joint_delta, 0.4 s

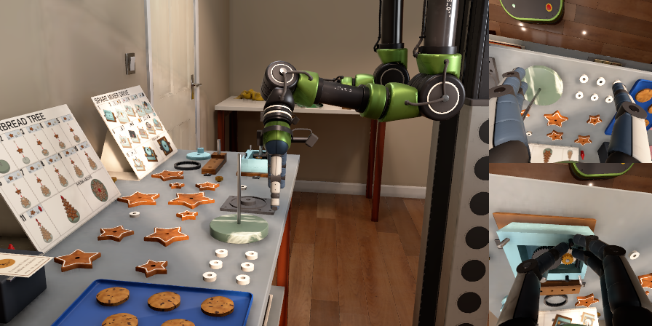R joints 8 -11 103 -34 -82 -97, 403 -316 925, 6 9 -99, -5 100 9, 5, tips 0 -12 146, 12 12 147, -12 9 145. L joints 3 -9 109 -40 -94 -102, 409 311 982, 0 0 -100, 5 100 0, 126, tips 0 75 145, 12 -74 147, -12 -74 147. Torso joints 816. Base. Camera 448 1317 1302, 3 -97 -25, -100 -3 1

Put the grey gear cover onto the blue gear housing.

R500500502500499499508t500496500i500502500m500505502 Lm500500500 B500500500
